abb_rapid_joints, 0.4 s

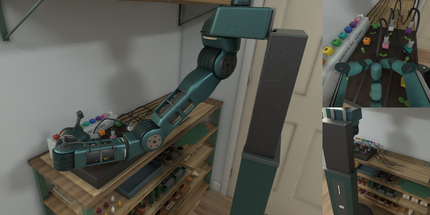R joints -54 42 54 -86 -101 -141, 482 219 988, 17 -84 -51, -87 11 -47, 16, tips 0 -18 152, 16 9 152, 11 -6 131. Torso joints 675. Base. Camera -101 779 1476, 41 -82 -41, -89 -46 3
MoveAbsJ [-54.4,42.1,53.9,-86.1,-101.1,-141.2], vmax, fine, tool0;
g_MoveTo 15.8;
Set_thumb [0.0,-17.6,151.8];
Set_index [16.0,9.3,151.6];
Set_middle [10.8,-6.3,131.4];
Set_torso [675.3];
Set_base [0.0,0.0,0.0];

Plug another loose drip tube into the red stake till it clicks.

MoveAbsJ [-54.4,42.1,53.8,-86.1,-101.1,-141.1], vmax, fine, tool0;
g_MoveTo 7.3;
Set_thumb [0.0,13.8,138.8];
Set_index [-9.5,-5.9,134.9];
Set_middle [10.3,-6.7,131.7];
Set_base [-0.2,0.0,0.0];
